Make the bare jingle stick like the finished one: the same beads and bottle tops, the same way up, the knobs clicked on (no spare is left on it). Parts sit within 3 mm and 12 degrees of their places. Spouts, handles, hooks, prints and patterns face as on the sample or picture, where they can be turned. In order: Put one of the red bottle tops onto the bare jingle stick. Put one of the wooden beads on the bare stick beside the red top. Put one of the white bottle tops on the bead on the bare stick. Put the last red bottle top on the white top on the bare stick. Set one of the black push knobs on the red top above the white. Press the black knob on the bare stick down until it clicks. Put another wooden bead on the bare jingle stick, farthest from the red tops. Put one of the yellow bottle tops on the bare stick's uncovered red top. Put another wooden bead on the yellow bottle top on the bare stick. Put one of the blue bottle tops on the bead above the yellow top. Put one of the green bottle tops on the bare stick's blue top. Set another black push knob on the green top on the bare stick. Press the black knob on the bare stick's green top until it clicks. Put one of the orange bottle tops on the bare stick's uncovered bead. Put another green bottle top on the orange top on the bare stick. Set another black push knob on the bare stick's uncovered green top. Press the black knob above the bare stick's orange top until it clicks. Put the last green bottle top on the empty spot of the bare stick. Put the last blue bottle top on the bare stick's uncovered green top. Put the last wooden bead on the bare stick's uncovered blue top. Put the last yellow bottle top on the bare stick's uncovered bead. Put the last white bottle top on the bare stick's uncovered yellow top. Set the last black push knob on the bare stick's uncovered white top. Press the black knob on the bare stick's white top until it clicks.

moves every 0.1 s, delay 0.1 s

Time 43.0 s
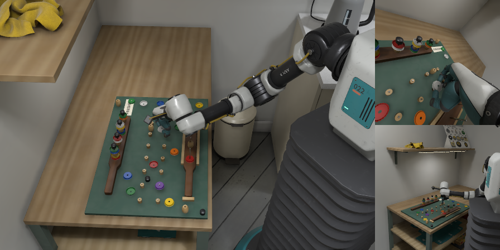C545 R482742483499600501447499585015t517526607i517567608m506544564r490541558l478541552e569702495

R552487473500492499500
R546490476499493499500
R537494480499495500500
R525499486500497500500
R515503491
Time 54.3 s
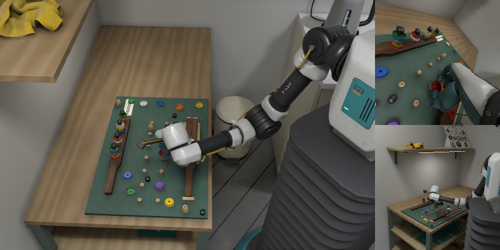C545 R484745463500600500463500593014t518526607i517566608m506543565r490541558l478540553e568711468

R546475523500480500500m500501499r500501499l500501499
R543479521500483500500
R535487517500487500500
R525496511500491500500r500501499
R514503505500495500500
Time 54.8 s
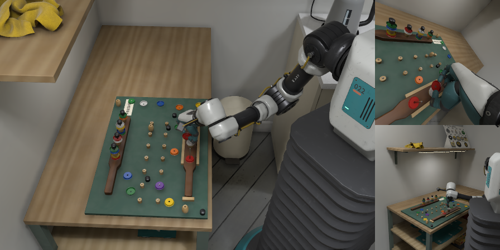C545 R503737473499600500440500580014t518526607i517566608m506544564r490542557l478541552e585707494

R505505501
hold
hold
hold
hold
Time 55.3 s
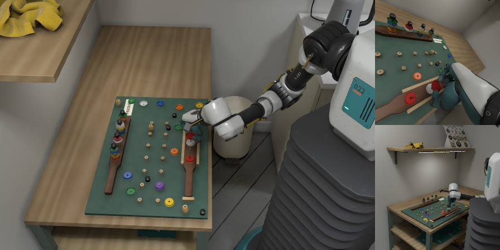C545 R504739473499600500439500579014t518526607i517566608m506544564r490542557l478541552e587706495

hold
hold
R500500498
R499500497
hold
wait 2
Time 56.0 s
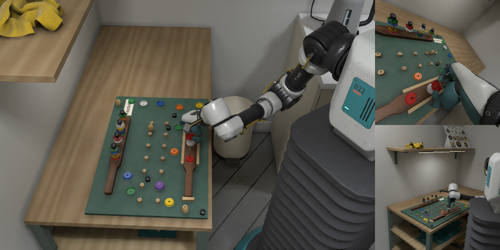C545 R504739473499600500439500579014t518526607i517566608m506544564r490542557l478541552e587707494

hold
hold
hold
R501498499
R501498500
hold
R501499500
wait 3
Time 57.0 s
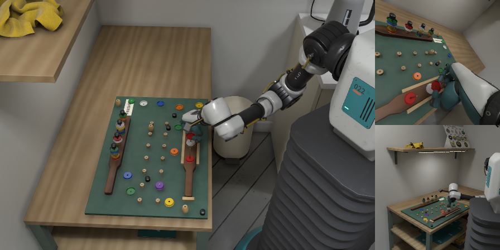C545 R504739473499600500439500579014t518526607i517566608m506544564r490542557l478541552e587706495

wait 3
R500500500
R500501501
R500502501
R500501501
R500501500
R500501500
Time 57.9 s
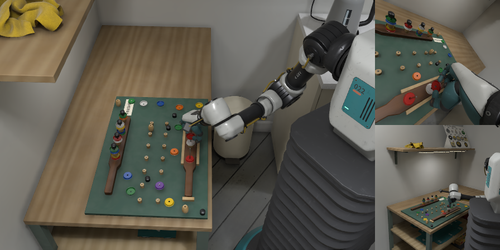C545 R504740474499600500439500579014t518526607i517566608m506544564r490542557l478541552e588706496

R500501499
R500501499
R500503499
R500505499
R500508498
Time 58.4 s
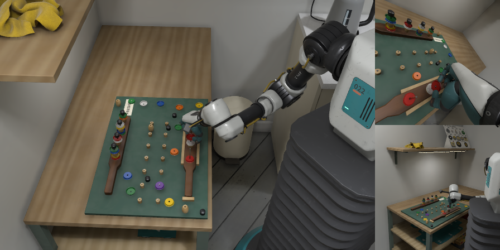C545 R504742474499600500439500579014t518526607i517566608m506544564r490542557l478541552e588706496

R500509498
R500507498
R500504499
hold
hold
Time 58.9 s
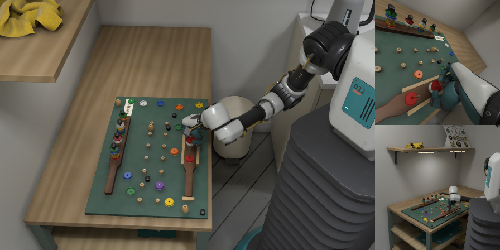C545 R504745474499600500439500579014t518526607i517566608m506544564r490542557l478541552e589707495

hold
Rt499502499i501496499
Rt500501500i500499500
Rt500499500i500501500
Rt500496500i500503500
Rt499494500i499506499
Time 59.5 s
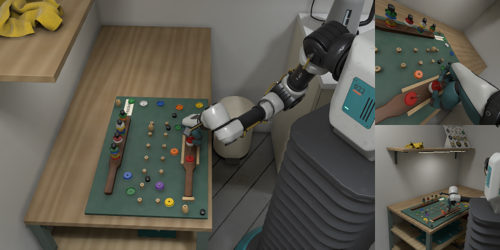C545 R504745474499600500439500579016t517524607i518567608m506544564r490542557l478541552e589707495

Ri499507500m500499504r500498503l500499502
Rt499498499m500500506r500498506l501498505
Ri500502500m500500506r500499506
Rm500500506r500499503
Rr500500502l500500502
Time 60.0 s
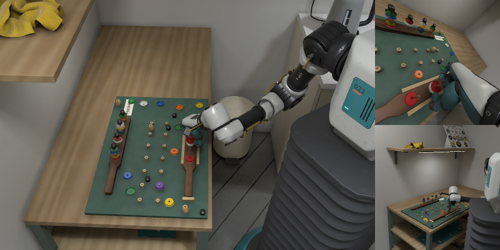C545 R504745474499600500439500579024t516520606i517574608m506544572r490540563l479539557e589707495

R500498499r500500502
R500493499l500500502
R498489498500498500500r500500502l500500502
R488490498500495500500
R476495497501490499500
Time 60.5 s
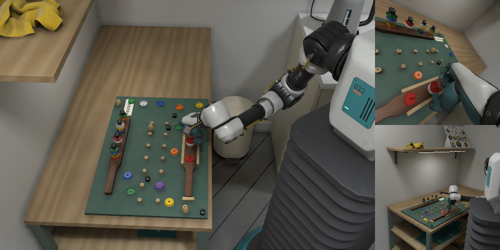C545 R503742474499600500437500577024t516520606i517574608m506544574r490540566l478539559e588706496

R466500494501486499500
R462504491500482500500
R462505488500481500500
R465506486500480501500
R468506483500480501500
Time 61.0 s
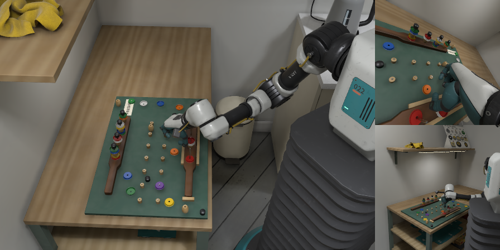C545 R486744470500600500418500557024t516520606i517574608m506544574r490540566l478539560e577705494

R471507480500480501500
R474506477500480500500
R476506475500480500500
R479506473500480500500
R481507470500481501500
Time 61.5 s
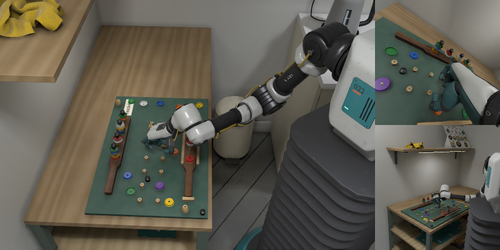C545 R473748460501600501404500527024t516520606i517574608m506544574r490540566l478539560e571707486

R484507467500481501500
R486507464500481500500
R489506464500482500500
R492505466499484500500
R496503473499488500500
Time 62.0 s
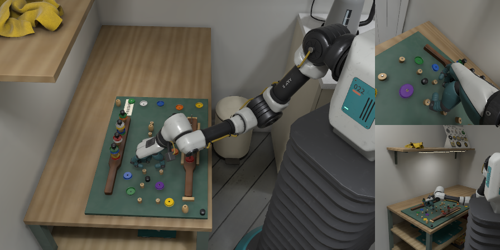C545 R467752444500600501400500498024t516520606i517574608m506544574r490540566l478539560e566709473

R498501481500492500500
R500500490
hold
hold
hold
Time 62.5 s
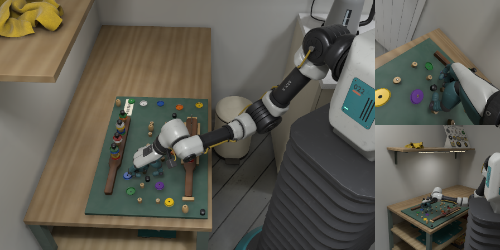C545 R466753439501600501400501491024t516520606i517574608m506544574r490540566l478539560e565710469

hold
hold
R501498500
hold
hold
hold
R501498500
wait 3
R501503500t500504500i500495500
R502507500
R502511500t501504500i501495500
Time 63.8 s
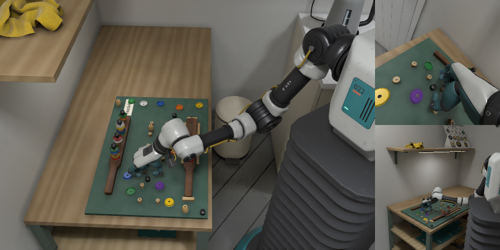C545 R466754439501600501400501491019t516523606i517570608m506544574r490540566l478539560e566710469

R501511499t501503500i500498500
R501509499
R501506499t500499500i500498499
R501503500t500501499i501495498m500500498r500501498l501500499
Rt500499500i500499500m500500501r499500500l501500500
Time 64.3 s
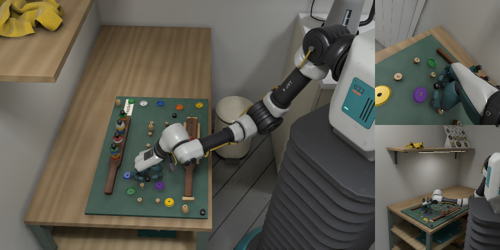C545 R466759439501600501400501491015t517525606i517566607m506544573r490540565l479539559e566710468

Rt500503499i500498499m500500499r500500499l500500499
R500499499t500501501i499503501m500500501r500500501l500500501
Ri500502501m500500501
hold
R501498500
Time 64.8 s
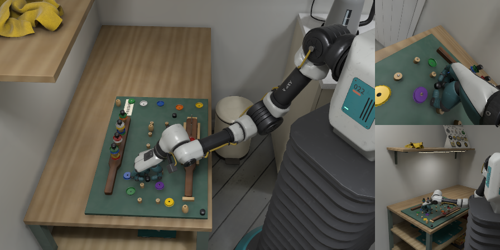C545 R466759439501600501400501491014t517527607i518567608m506543574r490540566l479539560e566710468

Rt500505500i500495500
hold
Ri500495500
Ri501495500
Ri501495500
Rt500499499i500498499m500500499l500500499
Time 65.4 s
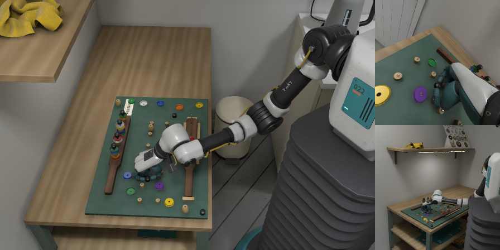C545 R466759439500600501400501491006t517531607i518561609m506543574r490540566l479539560e566710468

Rt501503497i501496497m500500497r500500497l500500497
Rt501507496i501494496
R501497499t501506497i501495497m500500497r500500497l501500497
R501493499t501507498i501492497m500500497r500500497l501501497
R503485501500502501500m500500497
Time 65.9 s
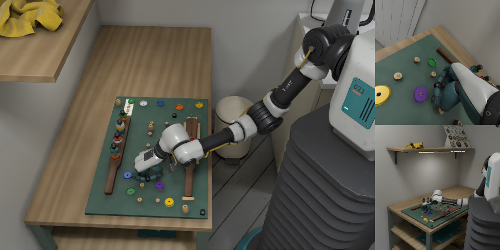C545 R466758439501600501400501491005t518532605i518560608m507544570r490540562l479540556e566710468

R507476505500505501500m500500497r500500497l500500498
R515470513500510500500m500500497r500500497l500500498
R525468522500513500500
R533471530499516500500m500500497r500501498l500501498
R538476534500517500500
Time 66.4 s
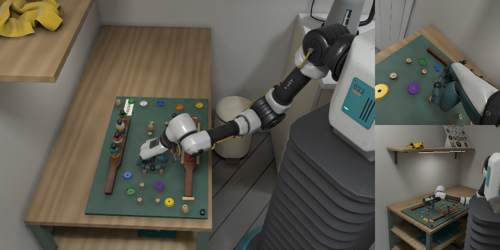C545 R474746447499600500400499507004t518532606i518560608m507544566r490540558l479540553e572710478

R540481536500518500500
R541485537500519500500t500506497i502492495m500501498r499501499l500501499
R541487538500519499500
R540488537500518499500
R537490534500515499500r500501499
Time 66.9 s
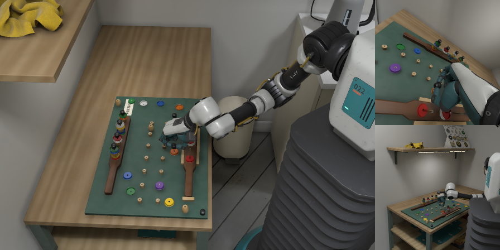C545 R493739465499600500407500536005t518533606i519560608m507545563r490542557l478542551e583703501

R532493529500512500500
R525496522500509500500
R517499514500506499500
R509501506
hold
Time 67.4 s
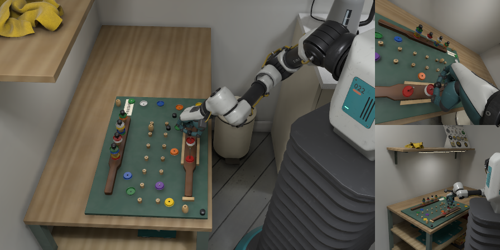C545 R504738475499600499413500548005t518533606i519560608m507545563r490542556l478542551e586689518

R501500499501500500500
hold
hold
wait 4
R499499498
R499499497
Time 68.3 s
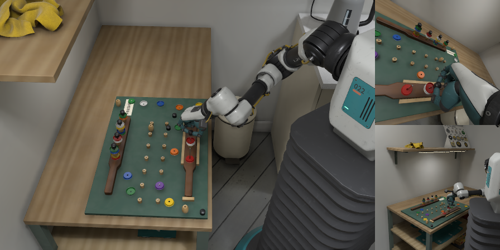C545 R504738475499600500413499548005t518533606i519560608m507545563r490542556l478542551e586690517

R499500497
hold
hold
hold
R500501496
R500504494
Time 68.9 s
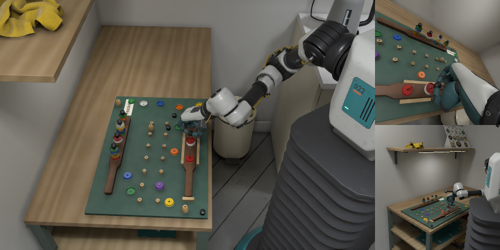C545 R504738475499600500413500548005t518533606i519560608m507545563r490542556l478542551e587691516

R501506494
R501506497
R500505500
R499505502
R499505501
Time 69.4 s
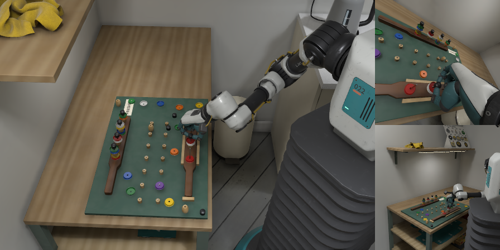C545 R504741474499600500412499548005t518533606i519560608m507545563r490542556l478542551e589695513

R500505499
hold
hold
hold
Rt501504498i501493496
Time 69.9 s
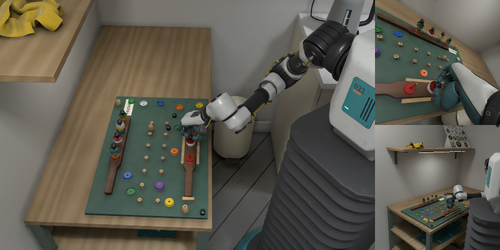C545 R504743474499600500413500549005t518533606i519560608m507545563r490542556l478542551e590696512

Rt500501500i500497499
Rt500499500i500501500
Rt500497500i500503500
Rt500496501i500503500
Rt500497501
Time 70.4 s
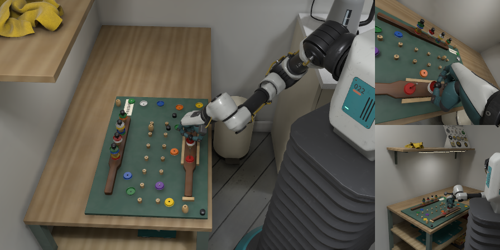C545 R504743474499600500413500548008t518530606i518563608m507545563r490542556l478542551e590696512

Rt500499500i500502500m500499503r500499502l500499502
Rm500499507r500499504l501498503
Ri499501499m500498507l501498505
R499498498m500500506r500499506l500499503
R499496498m500501505
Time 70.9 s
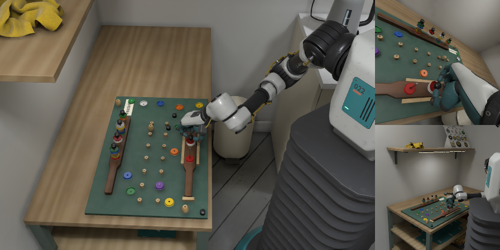C545 R504743474499600500413500548010t518529607i518565608m507543570r490541560l479540555e590696511

R500492498r500499505l500500502
R500489498r500500502
R500489498r500500502
R499491498l500500502
R500494498
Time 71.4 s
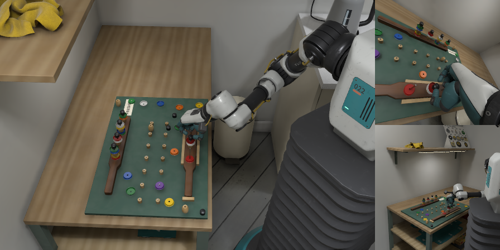C545 R504739474499600500413499549011t518529606i517565607m507544574r490540566l478539558e588693514

Rl501500501
Rl501500501
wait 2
Rt500505500i501495500
R499500498
Ri501495500
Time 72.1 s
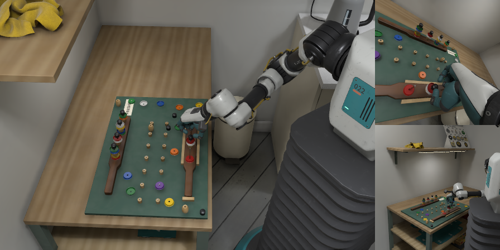C545 R504739474499600500413500548007t518531606i518563608m507544574r490540566l479539560e588693514

R500501498i500495500
R500503499t500501500i500495500
R500505499t499502500i500495500
R500507498t500503500i501495500
R500509498t500499500i500499500
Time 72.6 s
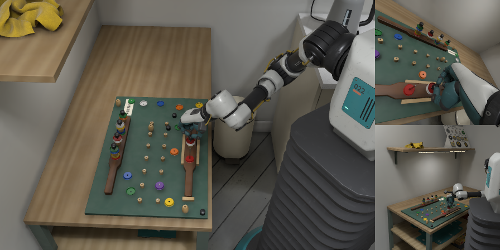C545 R504740474499600500413499548001t517534607i519556608m507544574r490540566l479539560e589695513

R500512498t501503498i501497498m500500499r500500498l500500499
R500514499m500500498l500500498
R500514499r500500497
Rm500500498
hold
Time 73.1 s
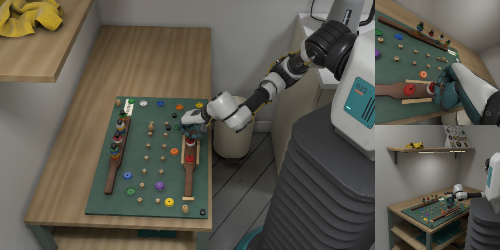C545 R504741473498600500412498548000t517535604i519556604m507544572r490540564l479539558e590696511

hold
R500505499t501501501i500499501
R500499499t501500500i500500501m500500501
R499493499t500497501i500502500
R496488498500499499500t500495501i500505500
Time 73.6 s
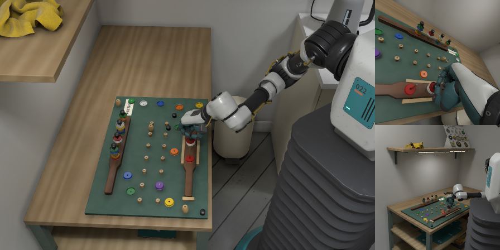C545 R504741474499600500412499548000t517535604i520556605m507544572r490540563l479539558e589695512

R487488496500495500500t500492501i499510501r500500501l500500501
R477491494500490500500t500493501i498509502m500500501r500500502
R465498496500485500500t500495501i498507502m500500502l500500501
R459503499500481499500l500500501
R458508503500480500500t500499501i499502501r500500501
